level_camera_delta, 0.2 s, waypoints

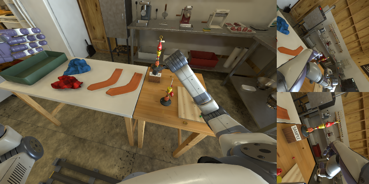R 232 348 536, 54 78 31, -14 -27 95, 16, tips 16 24 106, 17 66 107, 7 44 73, -10 40 65, -21 39 59. L -293 87 283, 97 -7 23, 22 -20 -96, 96, tips 15 12 123, 21 -106 124, 4 -106 125, -13 -107 122, -28 -104 102. Camera 1387, 0 73 69, 100 0 0

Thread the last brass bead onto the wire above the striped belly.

R519526543501517532496t501504500i500500501m500499502r500500502l500500501 L500500500
